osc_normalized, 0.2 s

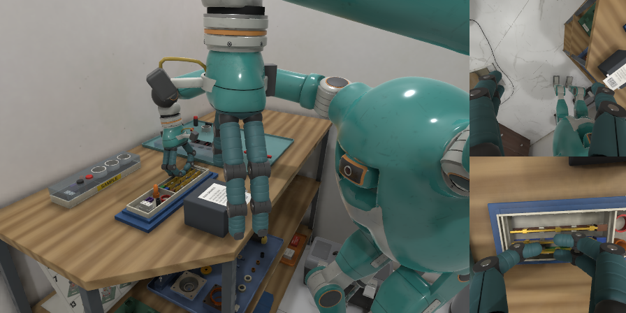R 547 -239 39, -16 14 -98, 66 75 0, 14, tips 0 -16 129, 12 15 130, -12 15 130. L 522 263 289, 0 0 -100, 0 -100 0, 126, tips 0 75 145, 12 -74 147, -12 -74 147. Base. Camera 593 555 462, -22 -88 -42, -97 23 3

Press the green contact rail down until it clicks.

[0.000, 0.000, -0.009, 0.000, 0.000, 0.000, 0.77, 0.000, 0.000, 0.000, 0.000, 0.000, 0.000, 0.000, 0.000, 0.000, 0.000, 0.000, 0.000, 0.000, 0.000, 0.000, -1.00, 0.000, 0.000, 0.000, 0.000, 0.000, 0.000, 0.000, 0.000, 0.000, 0.000, 0.000, 0.000]
